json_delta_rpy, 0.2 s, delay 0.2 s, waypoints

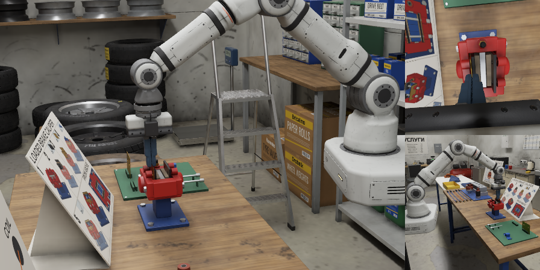R 669 151 149, 0 0 -100, -97 -22 0, 0. Base. Camera 562 1529 589, -2 -96 -26, -100 3 -3

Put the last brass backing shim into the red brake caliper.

{"arm": {"position": {"x": 0.3, "y": 0.0, "z": 0.3}, "rotation": {"roll": 0.2, "pitch": -0.1, "yaw": -0.6}, "grip": 0.13}, "base": {"forward": 0.3, "left": 0.0, "turn_left": 0.0}}
